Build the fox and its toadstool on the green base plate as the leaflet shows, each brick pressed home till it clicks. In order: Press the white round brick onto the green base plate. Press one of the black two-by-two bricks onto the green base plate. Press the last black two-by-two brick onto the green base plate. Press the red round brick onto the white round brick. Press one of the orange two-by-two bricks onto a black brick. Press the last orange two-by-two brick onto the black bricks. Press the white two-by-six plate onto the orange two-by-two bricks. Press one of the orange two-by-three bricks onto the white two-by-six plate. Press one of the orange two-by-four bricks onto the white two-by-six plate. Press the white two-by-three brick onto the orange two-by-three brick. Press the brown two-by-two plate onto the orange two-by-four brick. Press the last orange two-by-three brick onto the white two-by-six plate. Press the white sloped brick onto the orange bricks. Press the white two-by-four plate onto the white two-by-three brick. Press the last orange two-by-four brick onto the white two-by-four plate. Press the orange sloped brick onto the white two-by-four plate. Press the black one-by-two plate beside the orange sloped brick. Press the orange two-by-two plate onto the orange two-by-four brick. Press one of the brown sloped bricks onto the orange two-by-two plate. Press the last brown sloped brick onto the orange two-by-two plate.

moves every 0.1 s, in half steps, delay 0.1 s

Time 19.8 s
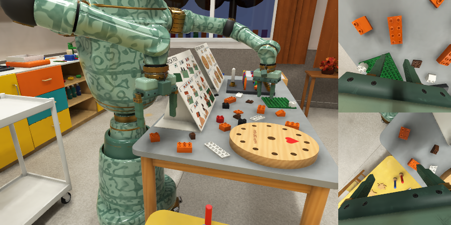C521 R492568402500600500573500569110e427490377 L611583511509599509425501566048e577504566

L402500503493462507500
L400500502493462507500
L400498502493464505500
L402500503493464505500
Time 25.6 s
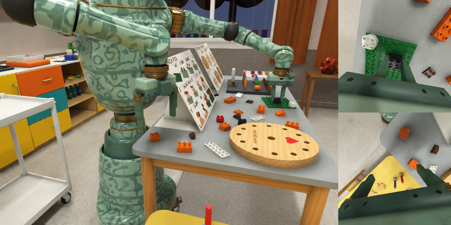C521 R492568402500600499573500569110e427490378 L632591519500600500401500514030e578509559

L500512500
L500520500
L500520500
hold
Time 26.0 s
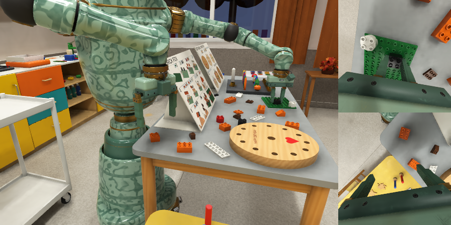C521 R492568402500600499573500569110e427490378 L632593519500600500401500514031e578510558

L500508500
L500502500
hold
hold
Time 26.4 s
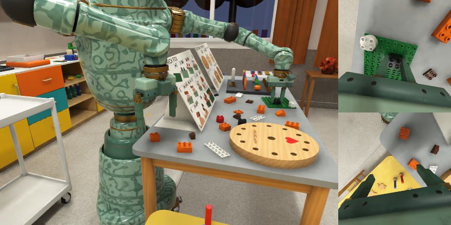C521 R492568402500600499573500569110e427490378 L632593519500600500401500514030e578510559

hold
L498502502500500500510
hold
hold
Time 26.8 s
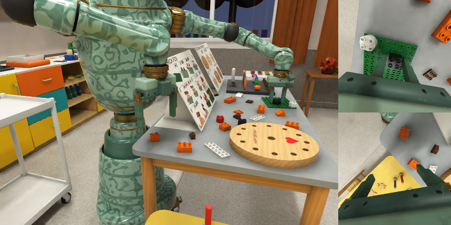C521 R492568402500600499573500569110e427490378 L632593519500600500401500514040e578510559

hold
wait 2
L500480500
L495462495
L474456475500502500500
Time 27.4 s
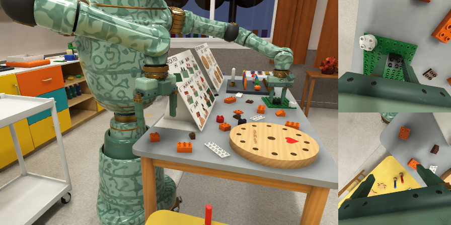C521 R492568402500600499573500569110e427490378 L632592519500600500401500514040e578509559

L450462452500504500500
L435478434500506500500
L427494428
L426502426500504502500
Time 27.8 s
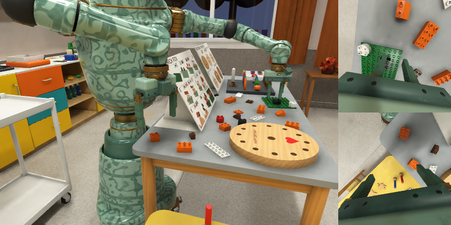C521 R492568402500600499573500569110e427490378 L623584510501600500401501517040e578506562

L426502426500506502500
L426502426500506500500
L426502428500504500500
L426502428500504502500
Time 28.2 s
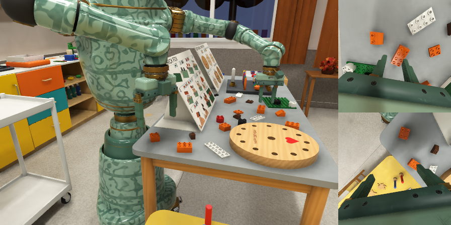C521 R492568402500600499573500569110e427490378 L610585496500600500402500520040e579508557

L426502428500506502500e509506451
L426502426500506500500
L426502426500504500500
L426502426500504500500
